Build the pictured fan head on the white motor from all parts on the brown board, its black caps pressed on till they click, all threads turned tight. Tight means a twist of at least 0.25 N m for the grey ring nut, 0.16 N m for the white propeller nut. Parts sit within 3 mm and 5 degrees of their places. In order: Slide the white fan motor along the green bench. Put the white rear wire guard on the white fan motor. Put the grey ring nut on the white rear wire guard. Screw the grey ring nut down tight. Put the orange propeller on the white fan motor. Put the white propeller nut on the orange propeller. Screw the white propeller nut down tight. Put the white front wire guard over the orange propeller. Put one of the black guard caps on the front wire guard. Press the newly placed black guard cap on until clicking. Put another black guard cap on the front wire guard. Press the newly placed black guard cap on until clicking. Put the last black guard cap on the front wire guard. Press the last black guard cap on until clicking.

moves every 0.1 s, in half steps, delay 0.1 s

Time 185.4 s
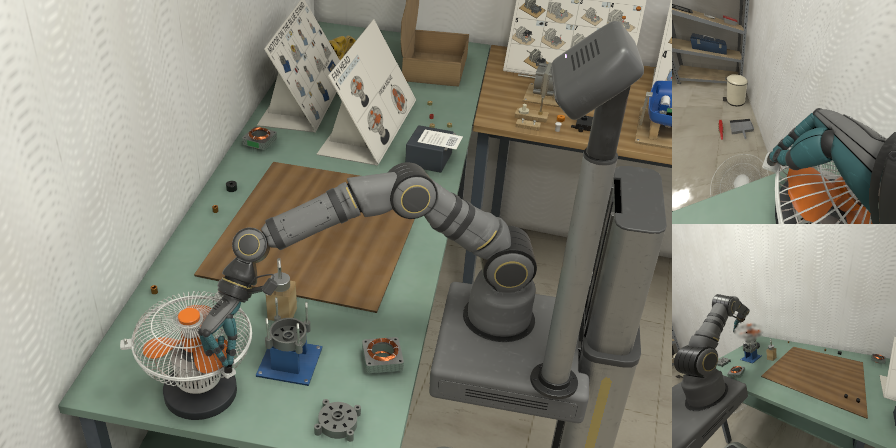C536 R448778523521590463413499450000t514534605i514542605m505536560e533719575

Ri501494498m500500497
Rt499510496i501491496
Rt499511496i501489495m500500497
hold
R500512498m500500498
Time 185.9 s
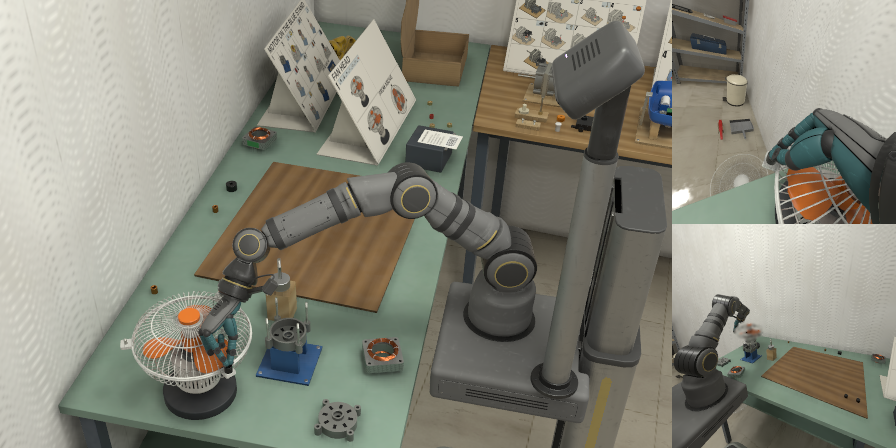C536 R448779524521590463413499450000t515534604i515542605m506537555e533720575

R500494498i501489496m500501498
R500468500
R499434510500502500500t499511496
R504408530500506500500e526470496
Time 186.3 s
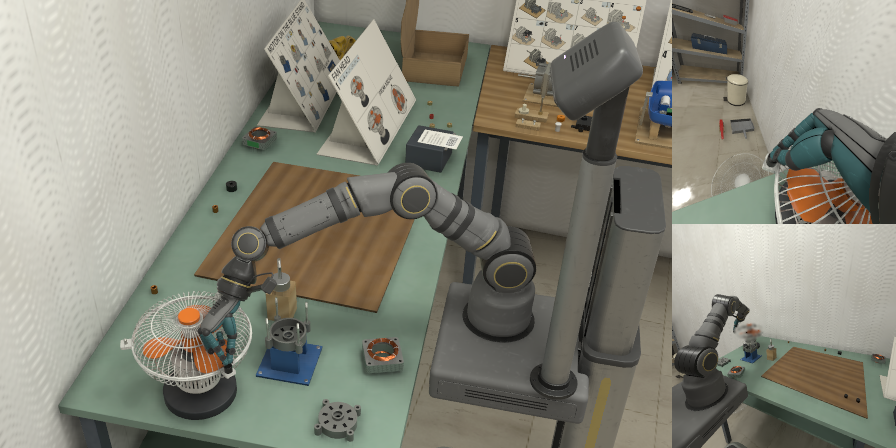C536 R448774523521590463413500450000t513534604i514542605m506537553e534718575

R514424571498518500500t500505498i501496498m500500501
R524454612498528498500t500493500i499508501m500500505
R533484645496538499500t500486500i499516501m500501506
R537496656495540497500t499487500i498519501m500500505
